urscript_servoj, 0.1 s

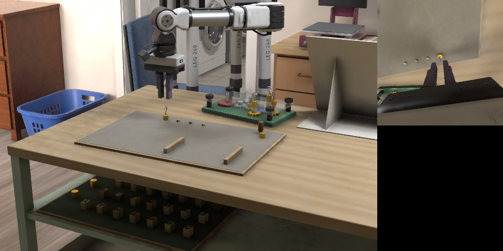R joints 7 98 88 82 -98 -93 -41, 629 -436 89, 0 0 -100, -74 -67 0, 16. Torso joints 618. Base. Camera 2338 -993 604, -89 33 -32, 35 94 -1
servoj([0.1211, 1.7154, 1.5445, 1.4302, -1.7128, -1.6189, -0.7229])
rq_move(217)
set_torso([0.618])
set_base([0.000, 0.000, 0.0000])

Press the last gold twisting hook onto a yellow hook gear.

servoj([0.1117, 1.6979, 1.5500, 1.4425, -1.6971, -1.6017, -0.7264])
